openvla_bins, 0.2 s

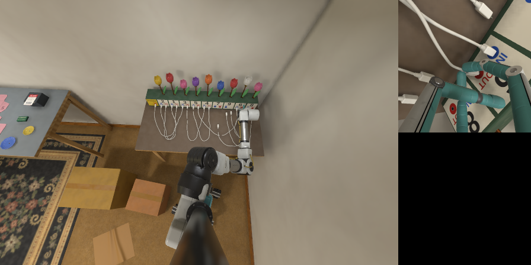R 383 -189 1285, 3 -23 97, 3 -97 -23, 32, tips 0 54 154, 6 -1 197, -8 -2 197. Base. Head -72 66. Camera 1992, 0 -40 -91

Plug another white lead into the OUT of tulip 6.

128 120 130 128 128 128 27 128 128 128 128 128 128 128 128 128 128 128 128 128 128
